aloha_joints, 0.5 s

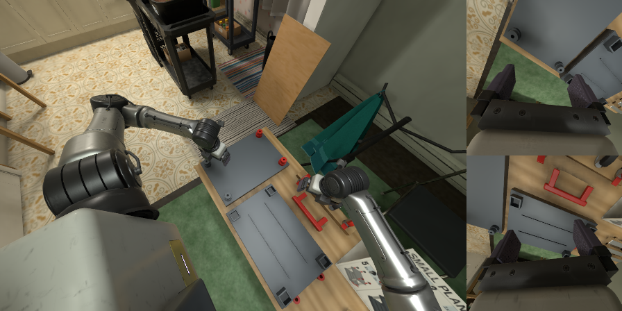R joints 68 15 -83 90 68 -87 -139, 513 12 289, 3 6 -100, 54 -84 -3, 94. L joints -10 67 -16 139 54 -87 -102, 286 339 265, 8 -2 -100, 47 -88 6, 94. Torso joints 505. Base. Head 58 64. Camera 193 52 873, 23 37 -90, 85 -53 0
[-0.172, 1.177, -0.271, 2.431, 0.934, -1.521, -1.776, 1.00, 1.182, 0.262, -1.440, 1.564, 1.180, -1.526, -2.432, 1.00, 0.505, 0.000, 0.000, 0.000, 1.014, 1.118]

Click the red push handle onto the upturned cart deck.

[-0.172, 1.177, -0.271, 2.431, 0.934, -1.521, -1.776, 1.00, 1.144, 0.287, -1.423, 1.543, 1.114, -1.524, -2.181, 0.55, 0.505, 0.000, 0.000, 0.000, 1.014, 1.118]
